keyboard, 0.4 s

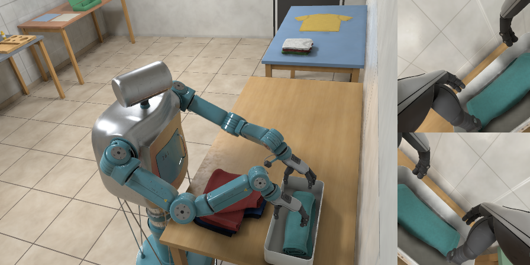R 196 1026 831, 0 100 0, 93 0 -36, 77, tips 15 1 124, 21 93 125, 4 92 125. L 266 1027 1004, 0 100 0, -94 0 35, 78, tips 15 -1 125, 21 -93 125, 4 -93 126. Base. Camera 1971, -8 58 81, 99 13 0

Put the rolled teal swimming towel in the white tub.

R> a37 r37 w8 z16 thumb 0 -4 0 index 0 4 0 middle 0 5 0 L> a30 r37 w26 z16 thumb 0 3 0 index 0 -4 0 middle 0 -3 0
